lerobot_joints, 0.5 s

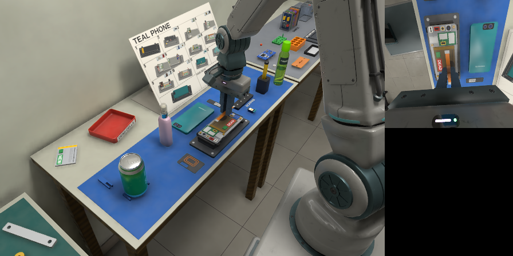R joints 29 23 -2 121 2 36 -117, 420 -211 807, 0 0 -100, 100 -9 0, 8. Torso joints 404. Base. Camera 120 431 1359, 41 -62 -67, -84 -55 0
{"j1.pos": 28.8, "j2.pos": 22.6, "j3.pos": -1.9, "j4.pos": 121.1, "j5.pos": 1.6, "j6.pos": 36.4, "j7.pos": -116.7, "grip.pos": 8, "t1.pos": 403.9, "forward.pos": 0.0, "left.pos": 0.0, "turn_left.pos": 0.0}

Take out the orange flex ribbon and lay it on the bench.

{"j1.pos": 36.9, "j2.pos": 32.8, "j3.pos": -1.9, "j4.pos": 102.9, "j5.pos": 1.7, "j6.pos": 44.5, "j7.pos": -124.5, "grip.pos": 0, "t1.pos": 403.8, "forward.pos": 0.1, "left.pos": 0.0, "turn_left.pos": 0.0}
